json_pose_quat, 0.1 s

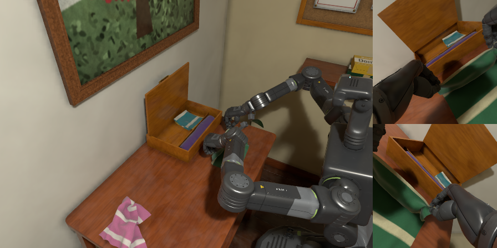R 567 -207 76, 14 -1 -99, 98 17 13, 0, tips 15 38 124, 21 50 126, 4 48 125, -12 47 122, -28 49 110. L 567 9 91, 11 -19 -98, -98 17 -15, 0, tips 15 -35 124, 21 -47 124, 4 -45 125, -13 -47 121, -28 -49 109. Camera 237 894 982, 37 -69 -62, -88 -47 0
{"right": {"position": [0.567, -0.207, 0.076], "rotation": [0.056, 0.644, 0.762, 0.038], "gripper": 0.000, "thumb": [0.015, 0.038, 0.124], "index": [0.021, 0.050, 0.126], "middle": [0.004, 0.048, 0.125], "ring": [-0.012, 0.047, 0.122], "little": [-0.028, 0.049, 0.110]}, "left": {"position": [0.567, 0.009, 0.091], "rotation": [0.016, 0.636, -0.764, 0.108], "gripper": 0.000, "thumb": [0.015, -0.035, 0.124], "index": [0.021, -0.047, 0.124], "middle": [0.004, -0.045, 0.125], "ring": [-0.013, -0.047, 0.121], "little": [-0.028, -0.049, 0.109]}}

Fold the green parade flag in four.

{"right": {"position": [0.589, -0.207, 0.073], "rotation": [0.054, 0.643, 0.764, 0.021], "thumb": [0.017, 0.057, 0.116], "index": [0.020, 0.038, 0.120], "middle": [0.005, 0.043, 0.122], "ring": [-0.012, 0.048, 0.122]}, "left": {"position": [0.591, 0.009, 0.087], "rotation": [0.038, 0.642, -0.760, 0.094], "thumb": [0.017, -0.052, 0.118], "index": [0.020, -0.039, 0.121], "middle": [0.005, -0.042, 0.123], "ring": [-0.012, -0.047, 0.122], "little": [-0.027, -0.049, 0.109]}}
